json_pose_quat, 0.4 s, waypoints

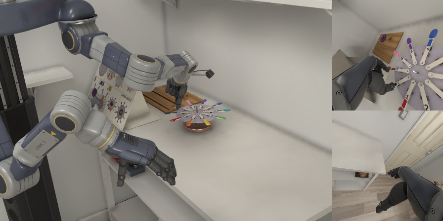R 568 -70 1009, 1 13 -99, 77 63 9, 96, tips 15 -12 123, 21 106 124, 4 106 125, -13 107 122, -28 104 102. L 225 533 900, -18 -13 -97, 65 -76 -2, 22, tips 15 -21 125, 15 -73 126, 7 -43 73, -10 -40 64, -21 -39 59. Base. Camera 1067 -600 1496, -57 71 -41, 80 60 -7
{"right": {"position": [0.568, -0.070, 1.009], "rotation": [0.023, -0.425, -0.903, -0.059], "gripper": 0.096, "thumb": [0.015, -0.012, 0.123], "index": [0.021, 0.106, 0.124], "middle": [0.004, 0.106, 0.125], "ring": [-0.013, 0.107, 0.122], "little": [-0.028, 0.104, 0.102]}, "left": {"position": [0.225, 0.533, 0.900], "rotation": [0.030, 0.933, 0.343, -0.108], "gripper": 0.022, "thumb": [0.015, -0.021, 0.125], "index": [0.015, -0.073, 0.126], "middle": [0.007, -0.043, 0.073], "ring": [-0.010, -0.040, 0.064], "little": [-0.021, -0.039, 0.059]}, "base": [0.000, 0.000, 0.000]}

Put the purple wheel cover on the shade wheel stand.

{"right": {"position": [0.568, -0.068, 1.009]}, "left": {"position": [0.188, 0.659, 0.917], "rotation": [0.037, 0.884, 0.456, -0.097], "gripper": 0.023, "index": [0.015, -0.073, 0.125], "middle": [0.007, -0.044, 0.074], "ring": [-0.010, -0.040, 0.066], "little": [-0.021, -0.039, 0.060]}}
